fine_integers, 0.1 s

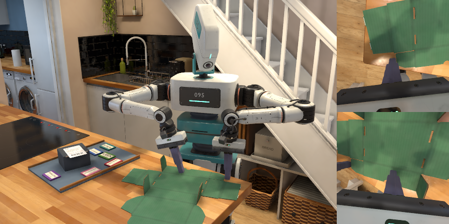R 405 -14 945, 0 30 -95, 0 -95 -30, 0. L 395 188 942, 0 0 -100, 1 -100 0, 0. Base. Camera 1602 373 1608, -90 -33 -30, -34 94 -2
40466,-1427,94540,-28393,-60,-63,0,39479,18765,94176,-31406,-81,-73,0,0,0,0

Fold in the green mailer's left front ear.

40401,-1344,93765,-28411,-77,41,40,39552,17958,94026,-31434,-72,-53,0,-6,-3,-1
